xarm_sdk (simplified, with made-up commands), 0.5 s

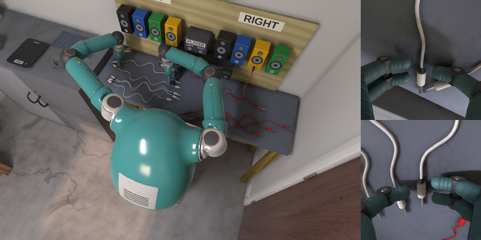R 490 108 875, 2 -19 -98, 100 -2 2, 26, tips 0 -23 129, 12 21 131, -12 21 130. L 506 500 868, 7 25 -97, -89 -43 -17, 27, tips 0 23 130, 12 -21 131, -12 -21 130. Base. Camera -293 -224 1978, 43 16 -89, 36 -93 1
right.set_servo_cartesian([490.4, 108.4, 874.6, 178.8, 11.1, 88.8])
right.set_gripper_position(179)
right.move_thumb(0.0, -22.5, 129.2)
right.move_index(11.5, 20.9, 131.0)
right.move_middle(-11.5, 21.3, 130.3)
left.set_servo_cartesian([506.1, 500.2, 867.7, -170.0, 10.9, -62.2])
left.set_gripper_position(179)
left.move_thumb(0.0, 22.7, 129.6)
left.move_index(11.5, -20.7, 130.7)
left.move_middle(-11.5, -21.3, 130.5)
base.move(0.0, 0.0, 0.0)

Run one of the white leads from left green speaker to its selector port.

right.set_servo_cartesian([492.2, 107.5, 859.8, 179.8, 11.0, 87.5])
right.set_gripper_position(180)
right.move_thumb(0.0, -22.4, 129.2)
right.move_index(11.5, 20.9, 130.3)
right.move_middle(-11.5, 21.1, 130.4)
left.set_servo_cartesian([497.4, 508.3, 859.9, -174.9, 11.0, -67.0])
left.set_gripper_position(181)
left.move_thumb(0.0, 23.3, 129.3)
left.move_index(11.5, -20.6, 130.8)
left.move_middle(-11.5, -21.2, 131.0)
base.move(-0.1, 0.1, 0.0)
